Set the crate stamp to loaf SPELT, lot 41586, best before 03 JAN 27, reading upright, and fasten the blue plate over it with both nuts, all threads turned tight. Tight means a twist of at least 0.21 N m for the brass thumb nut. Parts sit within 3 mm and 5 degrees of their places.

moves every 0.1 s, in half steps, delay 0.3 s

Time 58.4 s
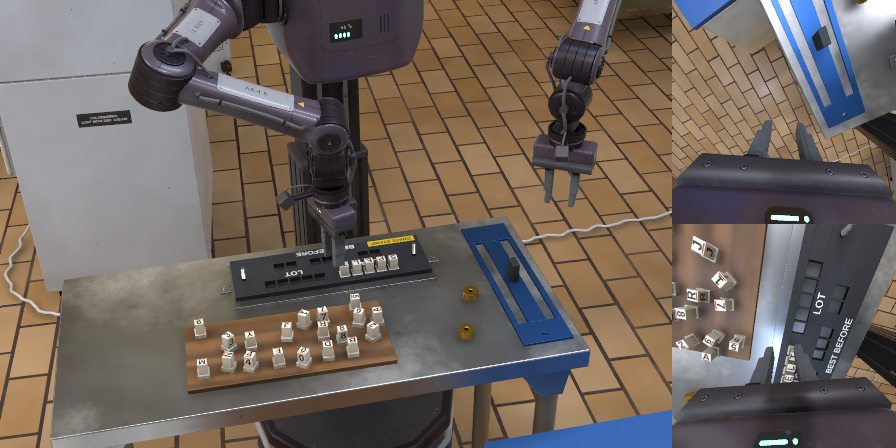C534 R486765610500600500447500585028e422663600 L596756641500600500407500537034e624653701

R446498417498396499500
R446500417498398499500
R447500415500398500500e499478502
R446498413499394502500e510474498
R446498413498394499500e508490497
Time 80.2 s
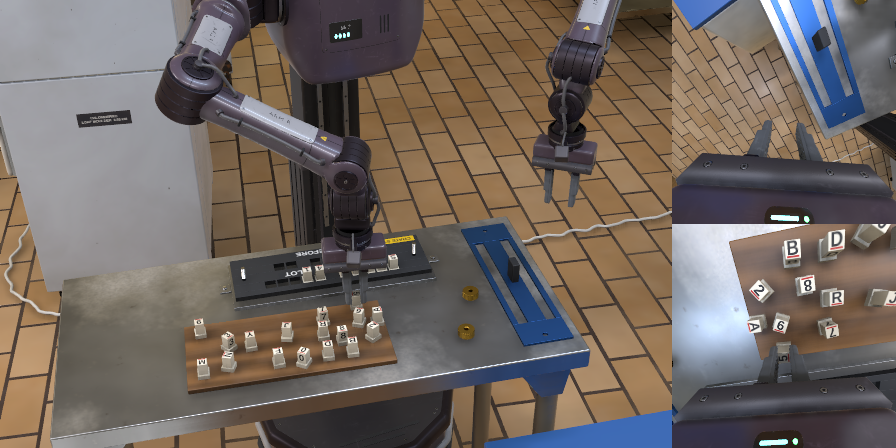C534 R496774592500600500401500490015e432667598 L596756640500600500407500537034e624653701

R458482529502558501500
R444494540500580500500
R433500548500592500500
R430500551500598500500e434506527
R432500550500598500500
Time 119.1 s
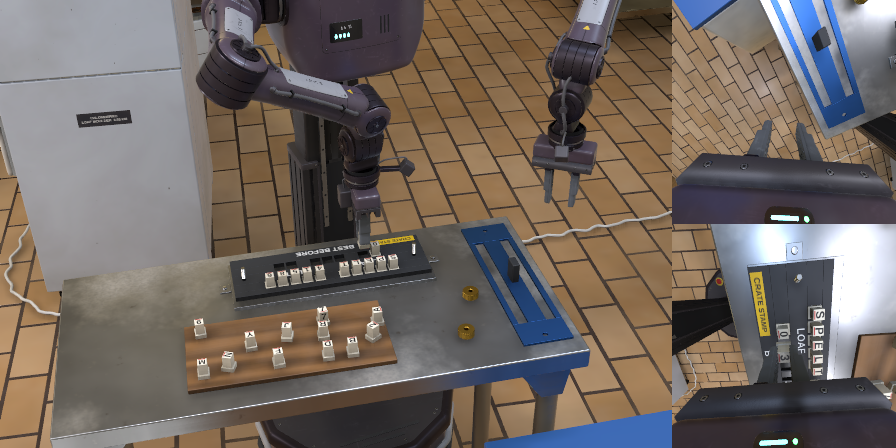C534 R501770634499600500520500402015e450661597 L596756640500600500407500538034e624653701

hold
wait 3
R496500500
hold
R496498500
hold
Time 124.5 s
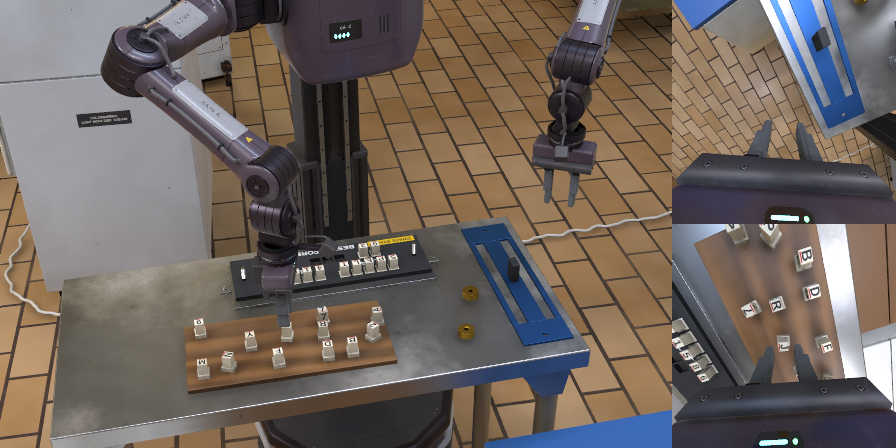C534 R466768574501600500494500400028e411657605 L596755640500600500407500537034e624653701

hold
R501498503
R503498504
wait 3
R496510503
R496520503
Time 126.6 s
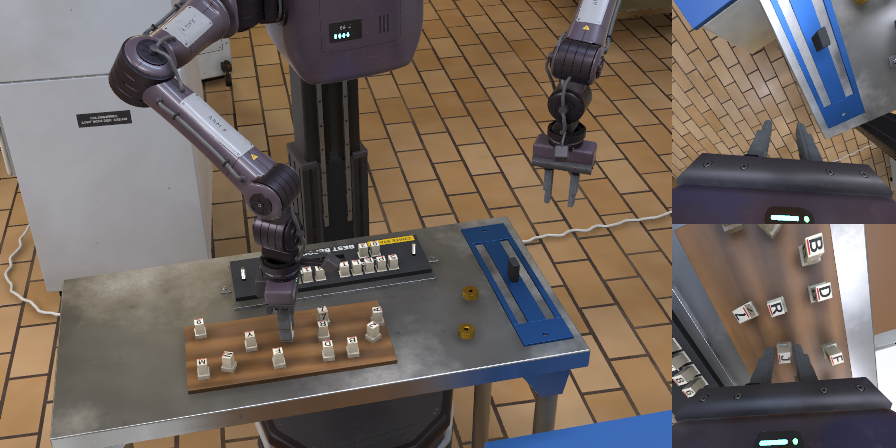C534 R466776574500600500495500400028e414661603 L596755640500600500407500537034e624653701

hold
hold
R497488501
R499474502
R500452504
R500438509
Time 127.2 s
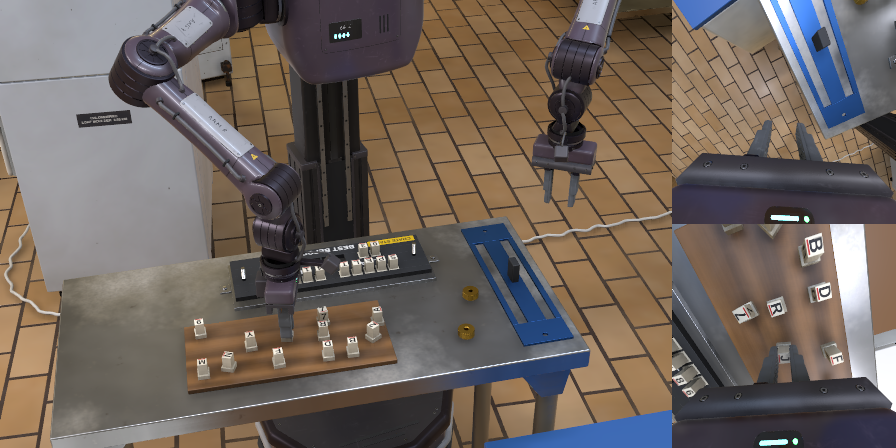C534 R466776574500600500495500400015e414661603 L596755640500600500407500537034e624653701

R506444520500498500500
R513464539500496500500
R523482564500492500500e500488500
R532494588502488501500
R539498605500486500500
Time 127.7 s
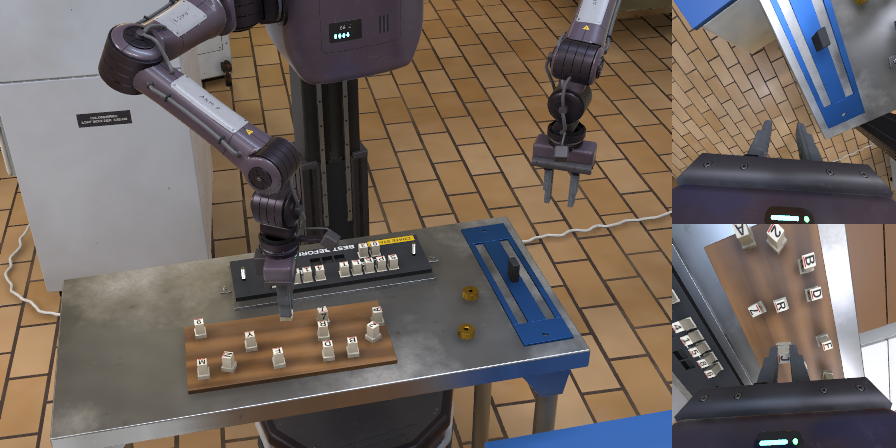C534 R467764576500600500495500400015e410656605 L596755640500600500407500537034e624653701

R544500613500486500500
R545500616500486500500
R542500617500486500500
R539498609500488500500e562510476
R536500597502488501500e568510477
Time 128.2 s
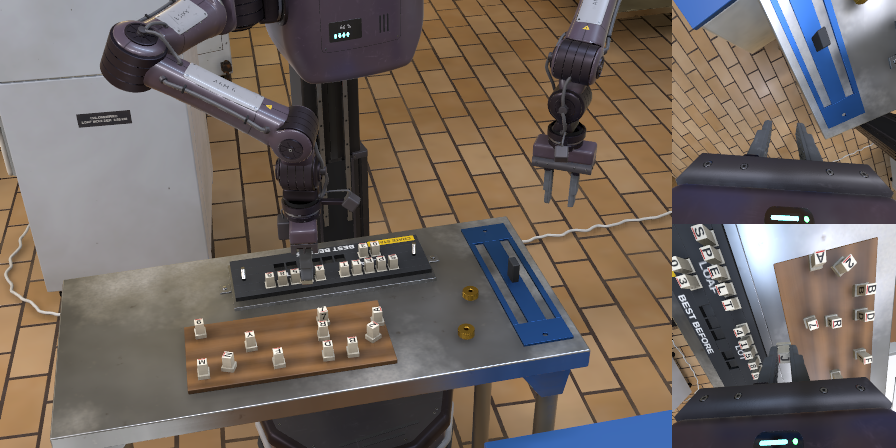C534 R476762600500600500506500400015e412656604 L596756640500600500407500537034e624653701

R529504575503490499500e560512484 Le500502496
R518510555501494498500
R507524532500496500500
R503538517
R499542506
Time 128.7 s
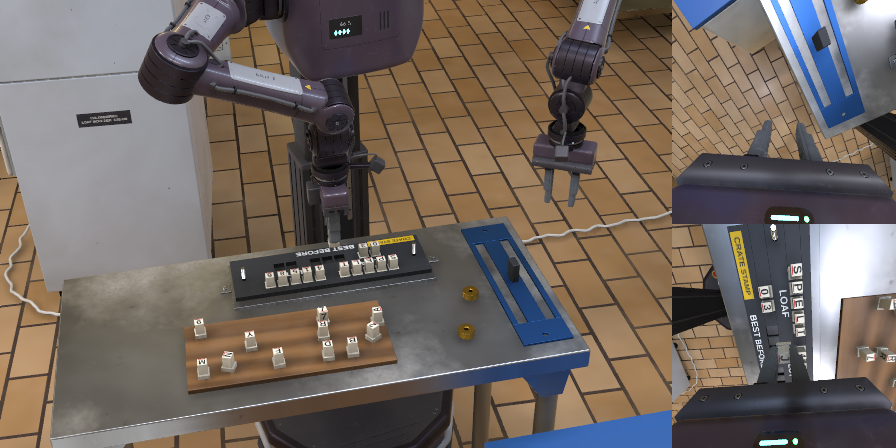C534 R487762627500600500518500402015e429659599 L596756640500600500407500537034e624653700

R497534501
R497520501
R497510501
hold
hold
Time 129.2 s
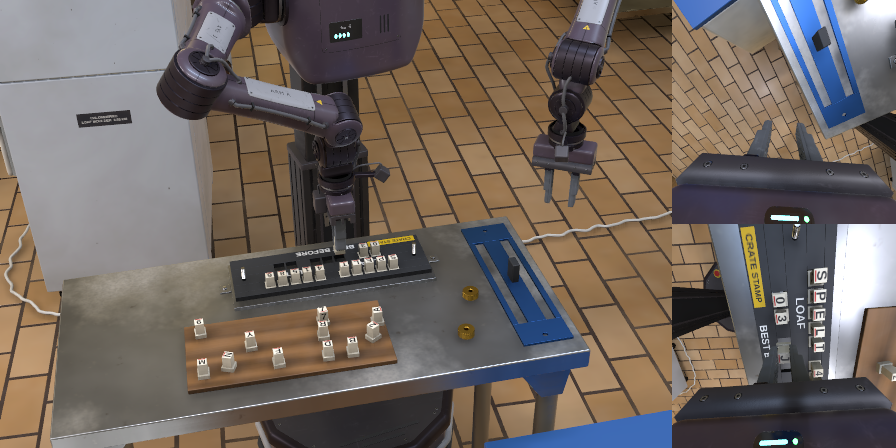C534 R489771632500600500519500402015e434666598 L596756640500600500407500537034e624653701

hold
hold
hold
R496498500
hold
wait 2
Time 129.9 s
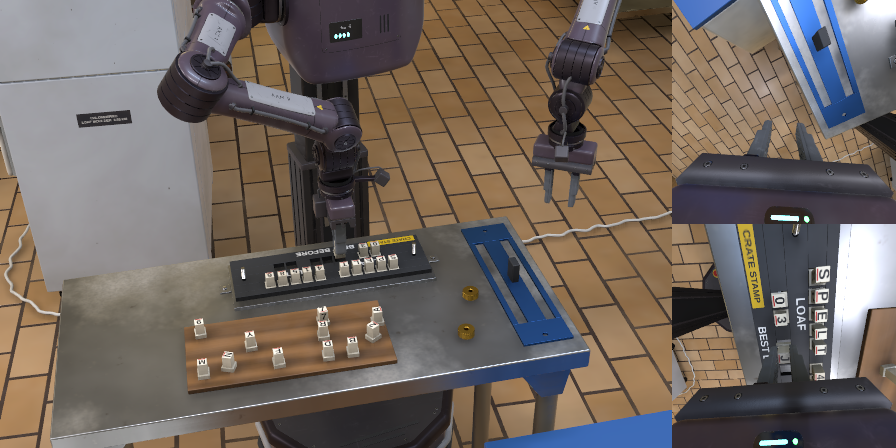C534 R489773631500600500519500402015e434667598 L596756640500600500407500537034e624653701

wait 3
R499502502
R499504502
R499506502
R499508502
R497510501
R497510501
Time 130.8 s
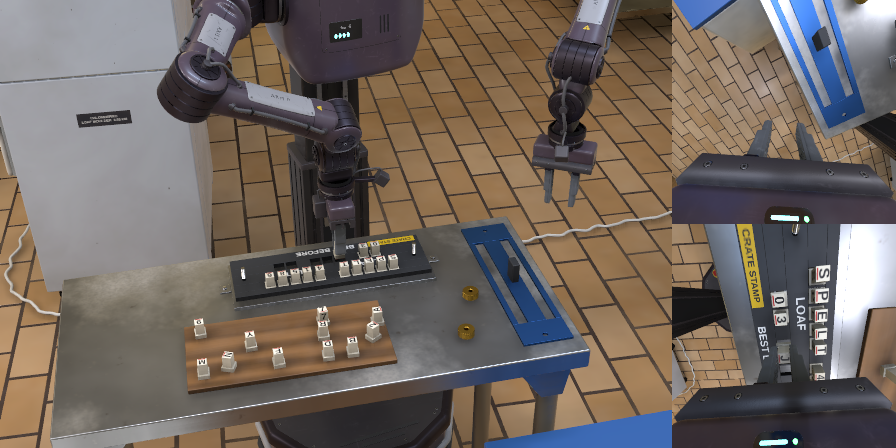C534 R489773631500600500519500402015e434667598 L596756641500600500407500537034e624653701

R497508501
R497508501
R497508501
hold
R499500502499500497500
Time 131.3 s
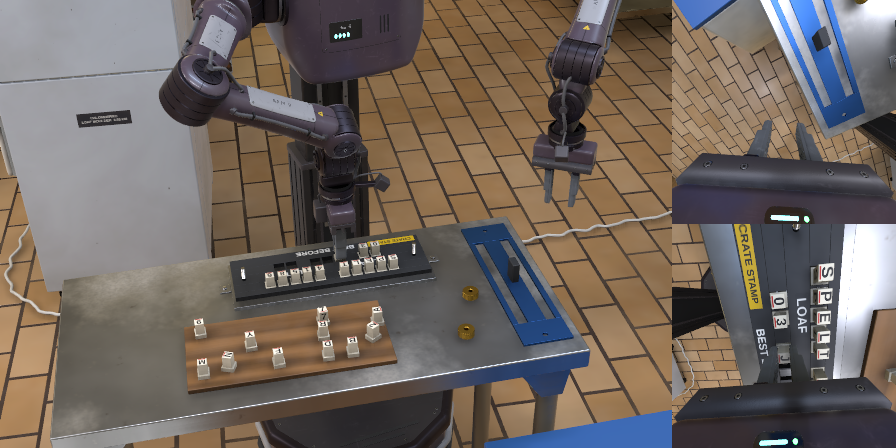C534 R489776631500600500519500402015e435668598 L596756640500600500407500537034e624653701

hold
R497502501500500500500
R497502501500500500513
hold
hold
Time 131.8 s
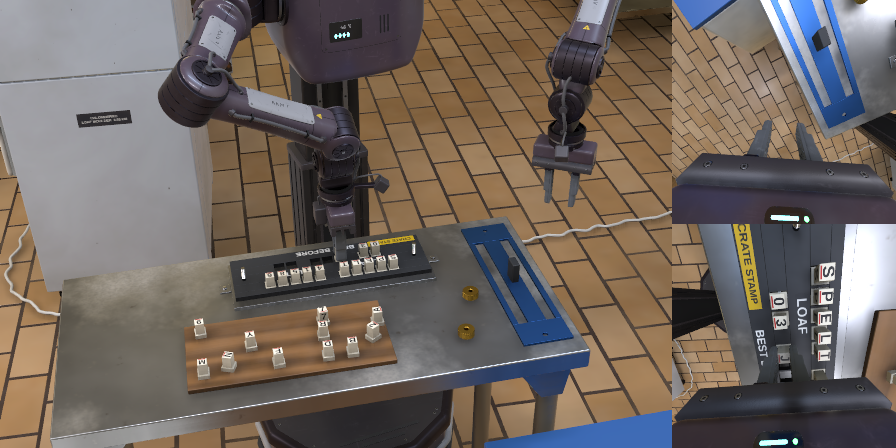C534 R489777631501600500519500402015e434669598 L596756641500600500407500537034e624653701

hold
hold
hold
hold
hold
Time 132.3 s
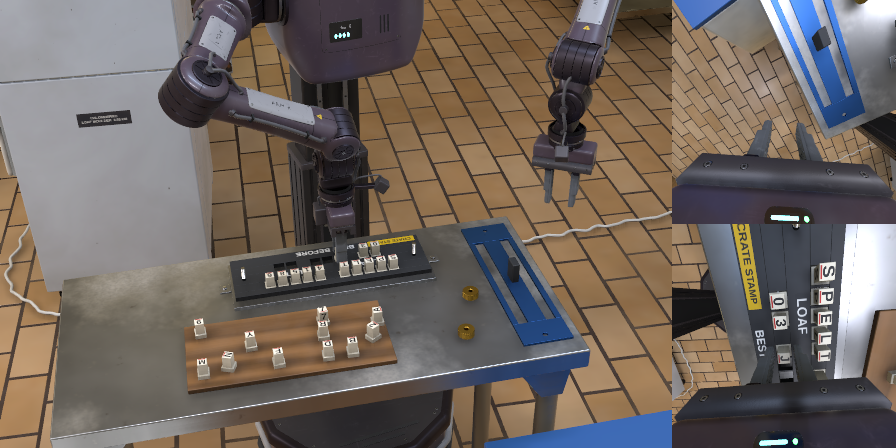C534 R489777631500600500519500402028e434669598 L596756641500600500407500537034e624653701

R497486501
R497472501
R499454497500504500500
R502442490500510500500
R509456471500528500500
R518478449500550500500
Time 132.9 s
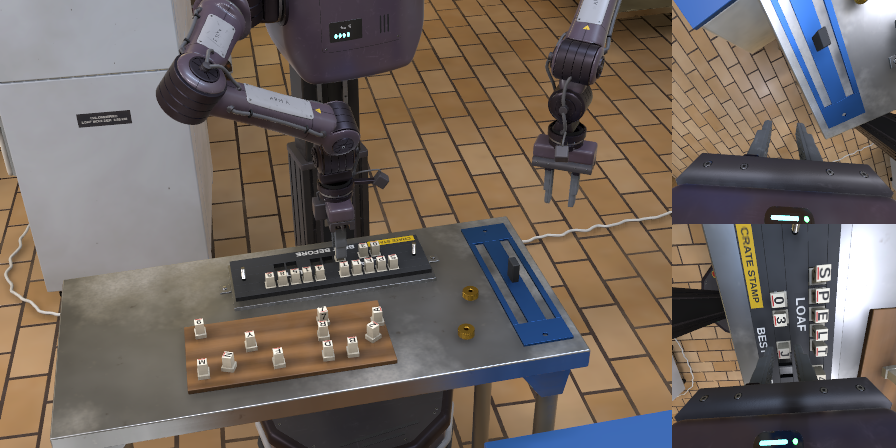C534 R489773631500600500519500402028e433667598 L596756640500600500407500537034e624653701

R528492422500574500500
R534498403502594501500e507500499
R537500394500602500500e514506498
R540498393498604499500e523512498
R536500400500600500500e528516498
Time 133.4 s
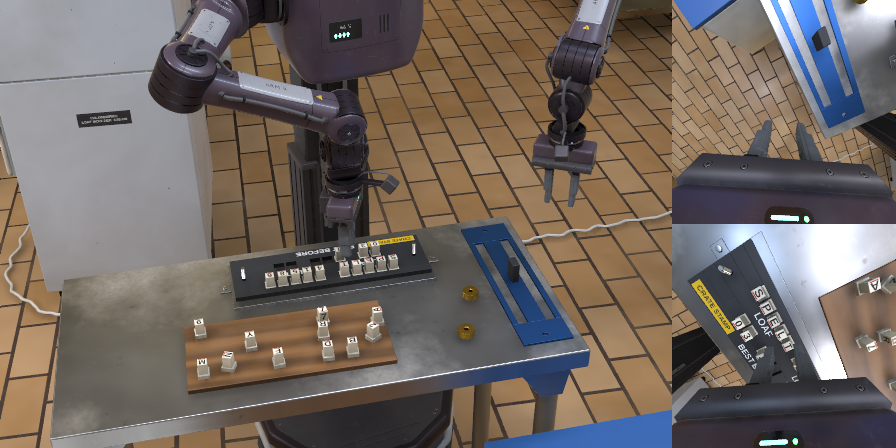C534 R494765617500600500472500404028e431663598 L596755641500600500407500537034e624653701

R532504409500590500500e529516498
R525510428498572499500e534516498
R518514449498552499500
R509512471498530499500
R503504488498512499500
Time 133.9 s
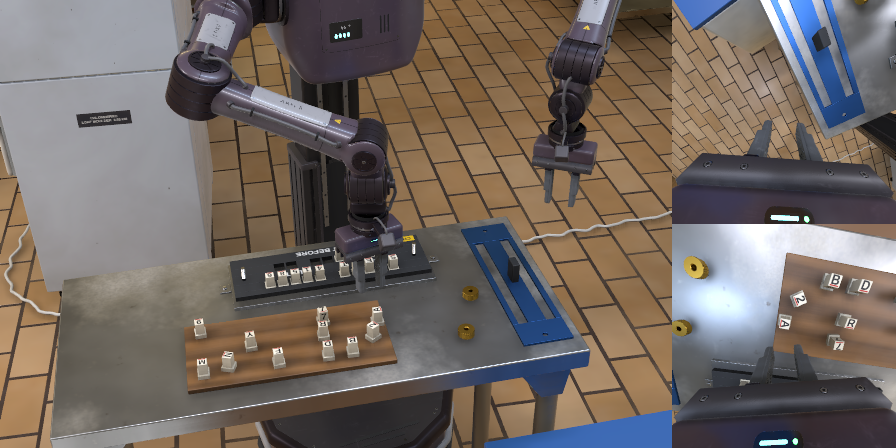C534 R504766589500600500406500465028e436666598 L596756640500600500407500537034e624653701

R499498497500504500500
R497498501
hold
hold
hold
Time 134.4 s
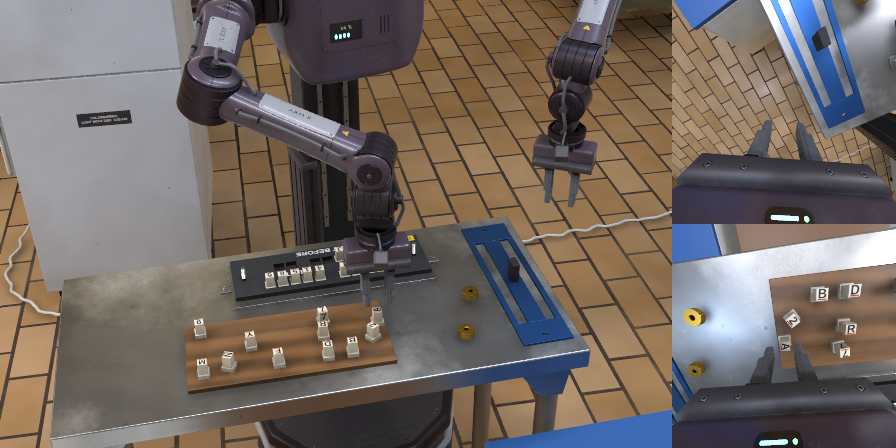C534 R506768583500600500401500485028e441668598 L596756641500600500407500537034e624653701

R496508500
R495520502
R496530503
R497534501498498499500
R497526501
R497514501
